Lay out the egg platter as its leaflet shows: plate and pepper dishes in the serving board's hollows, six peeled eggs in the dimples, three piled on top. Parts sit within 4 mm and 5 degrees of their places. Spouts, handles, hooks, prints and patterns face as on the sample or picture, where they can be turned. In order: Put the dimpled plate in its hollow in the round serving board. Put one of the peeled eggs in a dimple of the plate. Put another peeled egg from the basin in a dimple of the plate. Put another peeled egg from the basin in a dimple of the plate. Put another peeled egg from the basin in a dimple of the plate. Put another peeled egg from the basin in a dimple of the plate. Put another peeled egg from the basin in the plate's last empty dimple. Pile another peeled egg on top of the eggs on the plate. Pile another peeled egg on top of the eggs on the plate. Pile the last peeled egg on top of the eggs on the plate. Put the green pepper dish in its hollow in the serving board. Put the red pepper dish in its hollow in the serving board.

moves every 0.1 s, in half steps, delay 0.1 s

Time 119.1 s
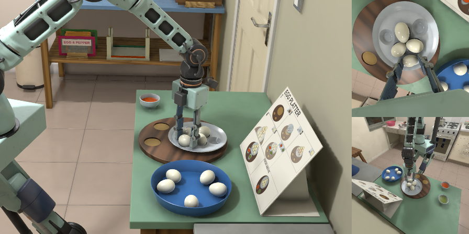C528 R519692572499600502573502432048e454570547

hold
R500502500500500500508
hold
hold
hold
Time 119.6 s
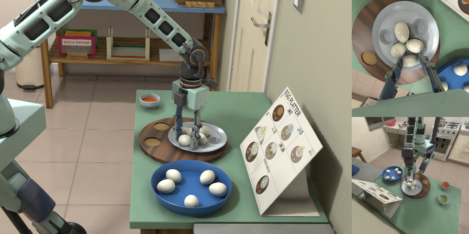C528 R519693572499600502573502432057e454570547

hold
hold
R500492500
R500484500
R500472500
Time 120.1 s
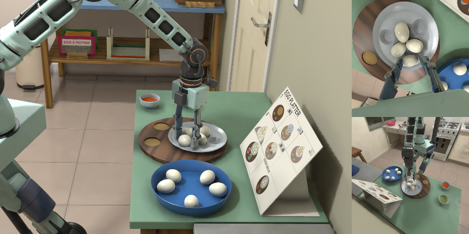C528 R519691572499600502573502432056e453570547

R502462498
R507452482
R512452463
R521468435502498498500
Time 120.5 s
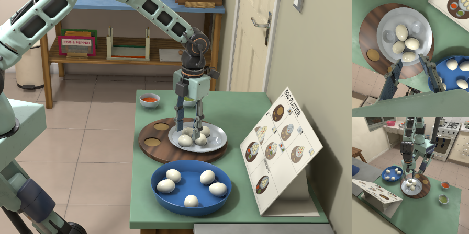C528 R520683569500600502573502432056e451566546

R528486413504498496500
R533496397504498494500
R537500392504496494500
R535506397504496494500
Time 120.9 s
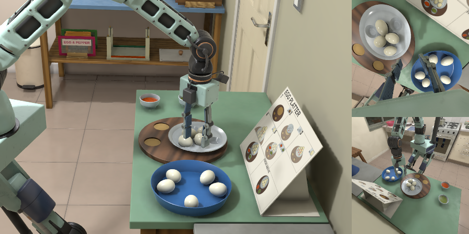C528 R526679549503600504574501433056e450564535

R530516405504498494500
R521526429502498496500
R516534451500498496500
R509530474
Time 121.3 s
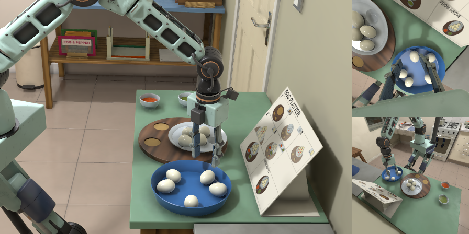C528 R532684531506600507576500435056e454566524

R502522490
R500510498
hold
R500500500
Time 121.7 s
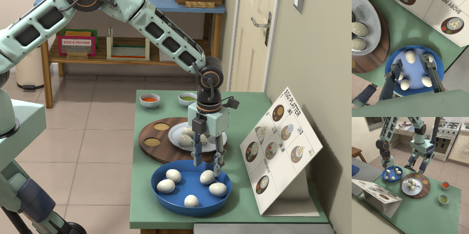C528 R533688529507600507576499435056e456569522

hold
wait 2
R500500500500500500488
hold
hold
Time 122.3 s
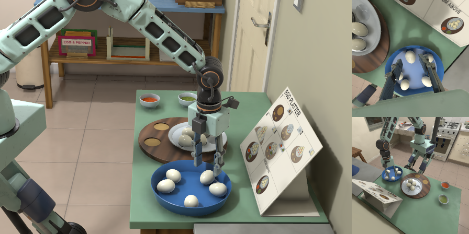C528 R533688529507600507576499435051e456569522

hold
R500504500
R500510500
R500518500
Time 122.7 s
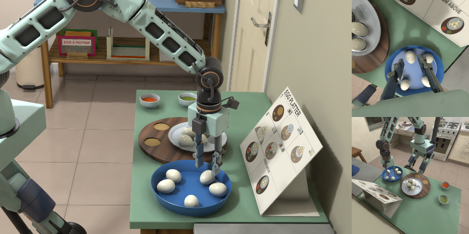C528 R533688529507600507576499435044e456569522

R502526502
R502530502
R502526502
R502520502
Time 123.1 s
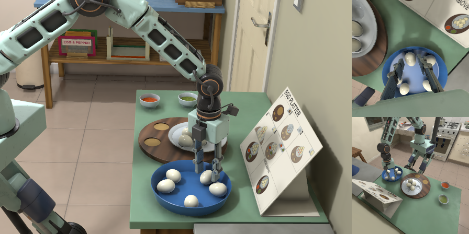C528 R533694529507600507576500435044e458571522

R502512502
R500506500
hold
hold
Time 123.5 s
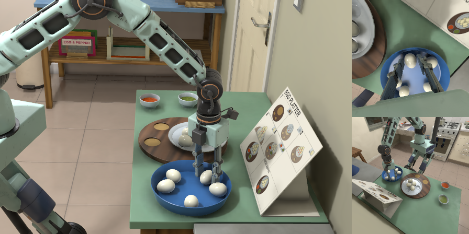C528 R533696529507600507576499435044e459573523

hold
R500500500500500502490
hold
hold
hold
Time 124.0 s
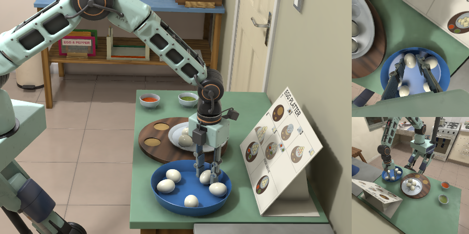C528 R533696529506600507576500435036e459574523

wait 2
R496496498
R492492498
R484494495
R478500493
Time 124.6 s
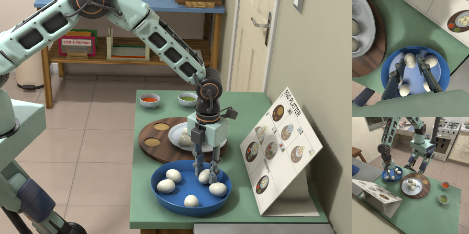C528 R532695529506600507576500435036e459573522

R484504493
R492506498
R498504500
hold
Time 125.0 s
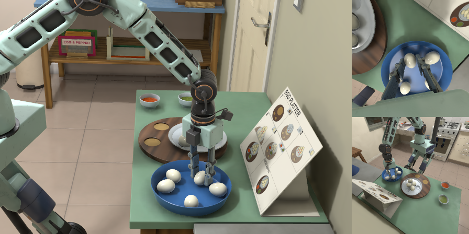C528 R529696528506600507576500435036e457571522

hold
R500500500500500500515
hold
hold
hold
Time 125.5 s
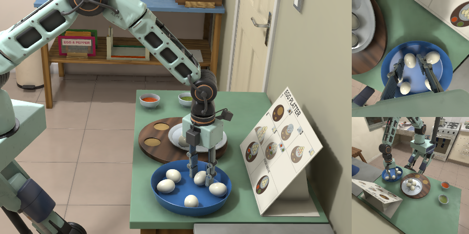C528 R529696528506600507576500435049e457571522

hold
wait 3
R498492498
R498482498500498500500
R498472498500486498500
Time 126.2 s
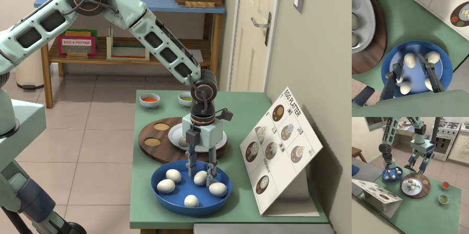C528 R529695527506600507576500435051e456570521

R498466498498472498500
R498470498496452496500
R500478498496432494500
R500490500496416494500
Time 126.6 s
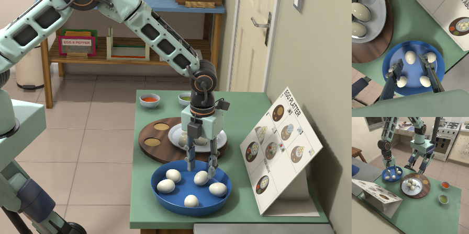C528 R529689527507600507591496459051e453567518

R500496500494406494500e499502476
R498500500494402494500
R498500500494402494500
R500500498494410494500
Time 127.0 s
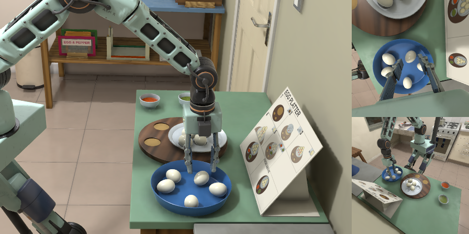C528 R528687527507600507598492520051e453567513

R500500500496424494500
R500500500496444496500
R500502500498464498500
R500500500500482500500
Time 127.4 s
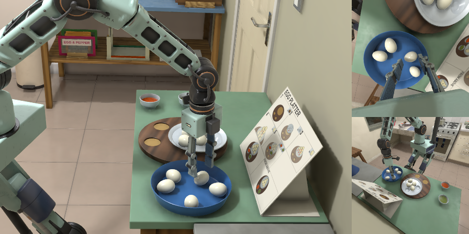C528 R528687527507600507568490573051e453569507

R500500500
hold
hold
hold
R500506500500500498511
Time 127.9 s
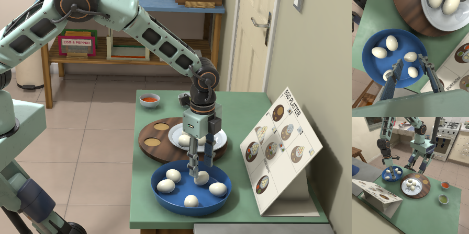C528 R528688527506600507564490576051e453569507

R500512500
R500522502
R502528502
R502528502
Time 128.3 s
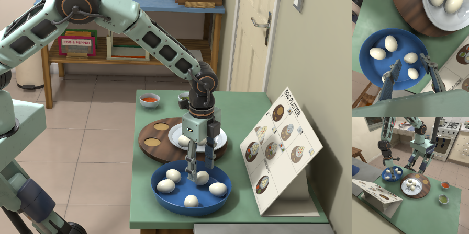C528 R528691527507599507564490576062e454570507

R502524502
R502516502
R500508500
R500504500
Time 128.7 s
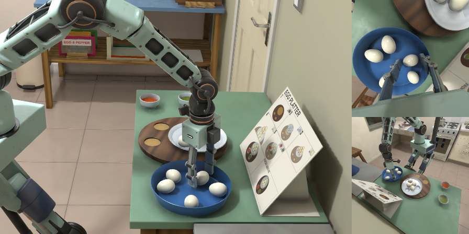C528 R529696527507599507564490576062e456573507

hold
hold
hold
R500500500500502500485
hold
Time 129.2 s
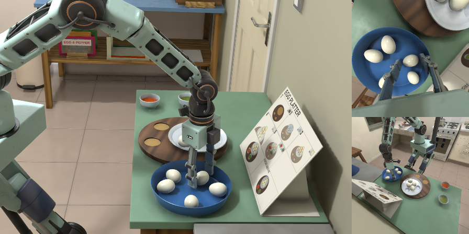C528 R529696527507599507564490576062e457573507

hold
hold
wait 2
R500492498
R500482498
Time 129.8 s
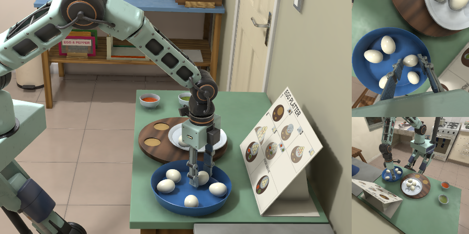C528 R529696527507599507565490575048e457573507

R498466498
R498452504
R497438524500502500500
R496436548500506500500
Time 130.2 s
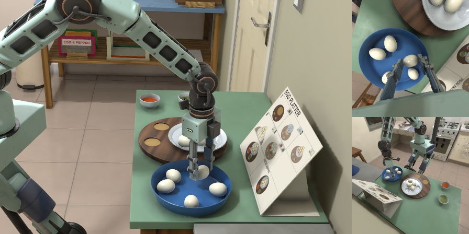C528 R529689527507599507565490575048e454569507

R494450582498516502500
R493466608498526504500
R492484622498532506500
R492494628498536506500
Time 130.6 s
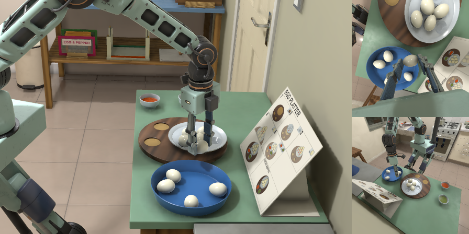C528 R528678544507600506574491567048e451564517

R492500632498536504500
R490502628498536502500
R490508622498534502500
R493514616498530502500
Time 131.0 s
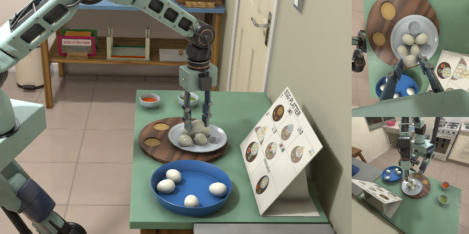C528 R526677573505600502589495545048e454567535

R494526594500522502500
R495534566500512500500
R498534536500506500500
R499524514
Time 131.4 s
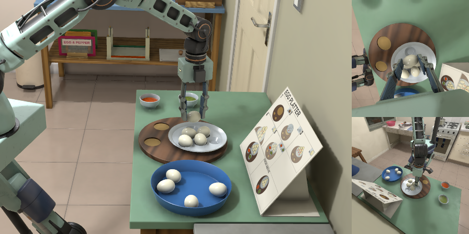C528 R525683595503600500596497529048e458576550

R500514502
hold
hold
hold
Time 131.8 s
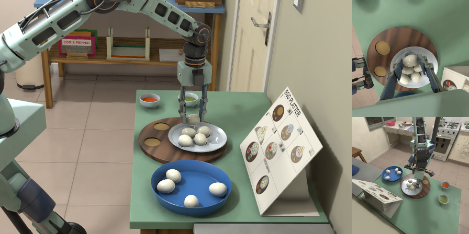C528 R525686595503600501596497528048e458577551

hold
R502508500
R502518498502500500500
R502524498
R500526498
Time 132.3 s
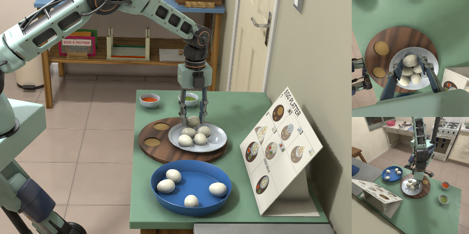C528 R525689595503600501596497528048e459578551

R500520500500502500500
R500512500
hold
hold
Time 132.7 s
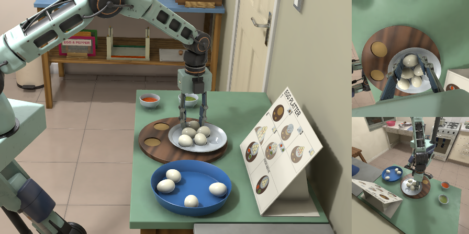C528 R525692595503600502596497527048e460580551

R500502500500500500508
hold
hold
hold
hold
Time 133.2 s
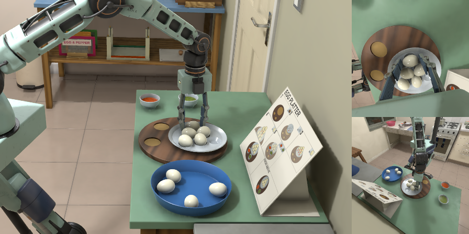C528 R525693595503600502596497527056e460580551

hold
hold
hold
R500492500
R500482500
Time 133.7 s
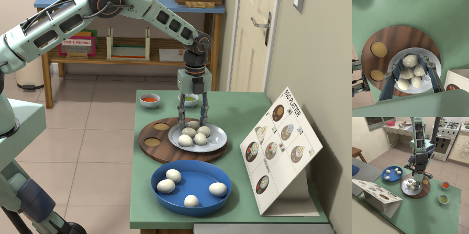C528 R525693595503600502596497527056e460580551

R500468500
R500456496
R499450474e483470487
R498454446
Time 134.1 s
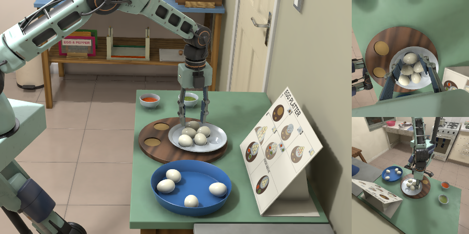C528 R525686595503600502596496527056e458577550

R500470416498504502500
R499488396496508502500
R497498382496510502500
R498498376496512502500
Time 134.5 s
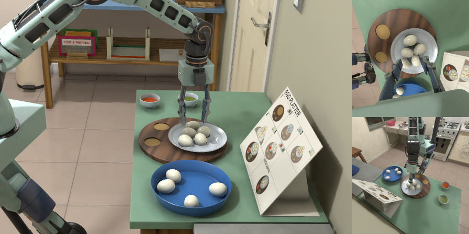C528 R525679578503600500597497524056e454569542

R498500376496512502500
R498500376494512502500
R498500376494512502500
R498500376494512500500
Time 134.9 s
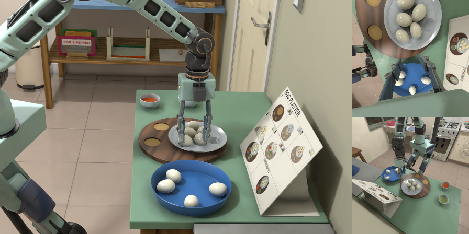C528 R524679550502600497599499516056e451564530

R498500378494512500500
R496500378494512500500
R497506382496512500500
R497514390496510500500
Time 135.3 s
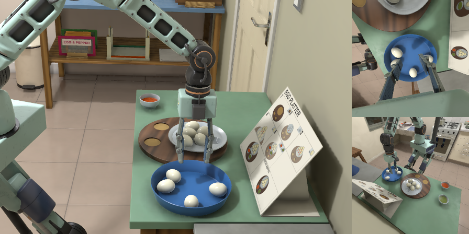C528 R522679519502600492600499505056e448562518

R498526414496506500500
R499534440
R500532466
R501524486
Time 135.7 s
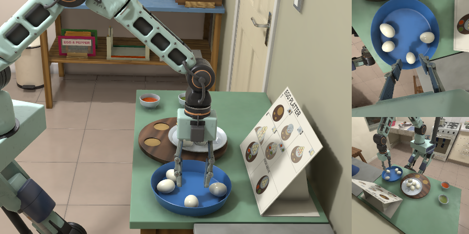C528 R522685502501600491600499502056e450565512

hold
R500504500
hold
hold
hold
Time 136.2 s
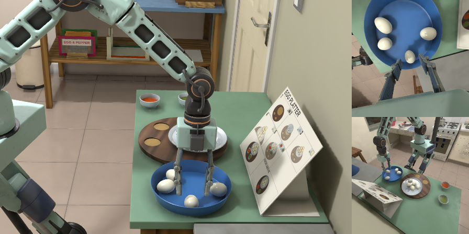C528 R522688501501600491600499502056e451566512

R500506500500502502495
R498512498
R498522498
R498528498
R498530498
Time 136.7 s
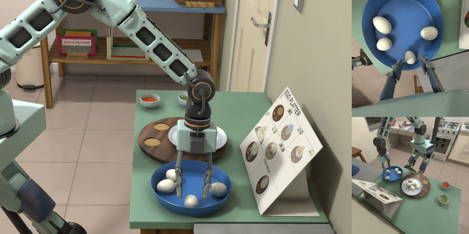C528 R521691501500600491600500501051e453568511

R500524498
R500516498
R500510498
hold
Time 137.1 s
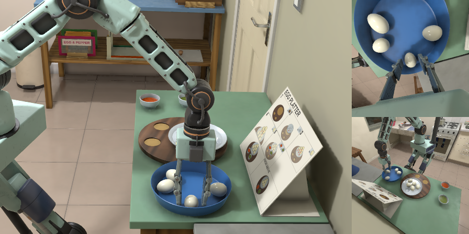C528 R521696501500600491600500501051e454570511

hold
hold
R500500500500500500484
hold
hold
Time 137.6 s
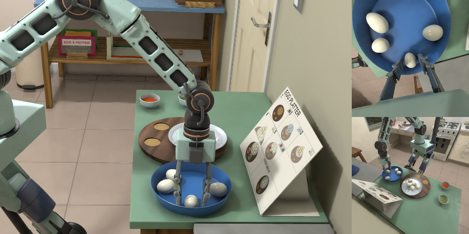C528 R521696501500600491600500501048e455570511

hold
R500500500500500500497
hold
hold
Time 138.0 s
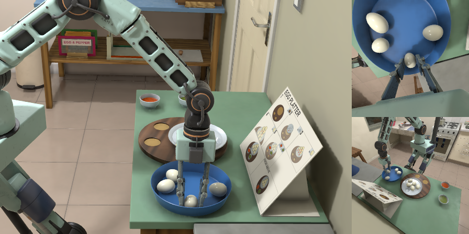C528 R521696501500600491600500501036e455570511

R500500500500500500496
R500500500500500500509
hold
hold
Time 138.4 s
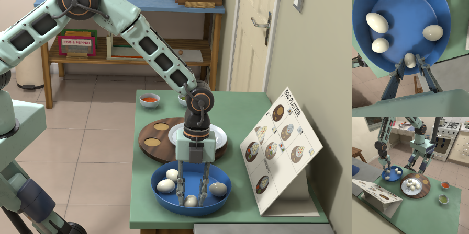C528 R521696501500600491600500501036e455570511

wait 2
R500494504
R500492508
R499494516
R499500522
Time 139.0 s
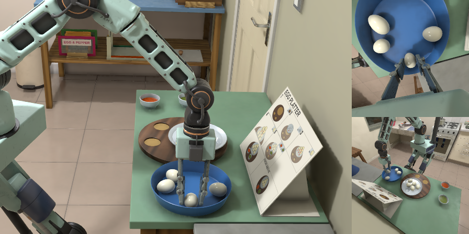C528 R521695502500600491600500501036e454569511

R501504518
R502506508
hold
hold
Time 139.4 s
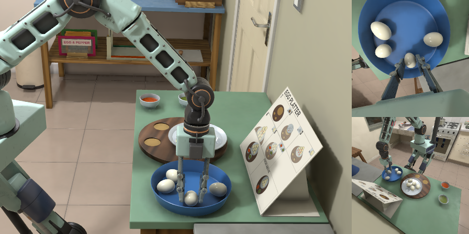C528 R521696505500600491600500501036e455569513

R500500500
hold
R500500500500500500527
hold
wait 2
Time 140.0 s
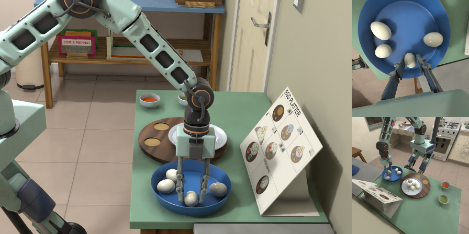C528 R521696505500600491600500501044e455570513

hold
hold
hold
hold
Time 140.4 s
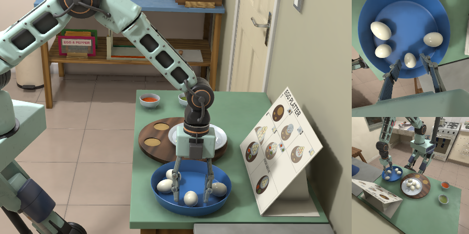C528 R521696505500600491600500501063e455569513

hold
hold
hold
R500492500
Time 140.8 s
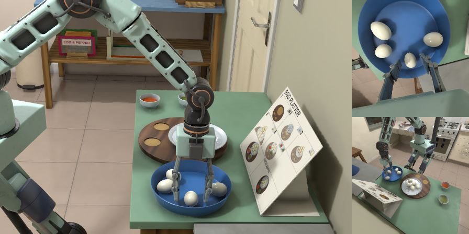C528 R521696505500600491600500501063e455569513

R500482502500502500500
R500472504500512498500
R500468504500526496500
R500472504500548496500
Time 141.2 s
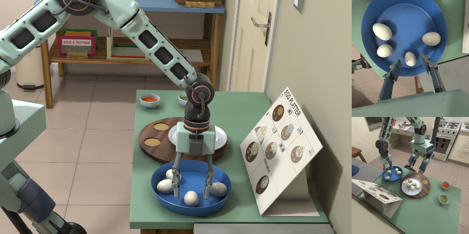C528 R521691505501600491600499494063e452566514

R502478502500568494500
R502488502498584492500e498494536
R500496500498594492500e502498538
R500500500500598492500
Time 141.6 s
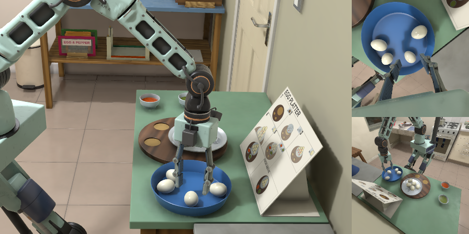C528 R521688506501600490582494443063e452565521

R500500500500598490500
R500500500500588490500
R500500500500576492500
R500500500500556496500
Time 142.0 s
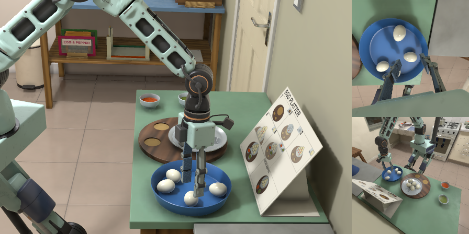C528 R522688506501600491525491404063e452565526

R500500502500538498500
R500500500500518498500
hold
R500500500500500500500
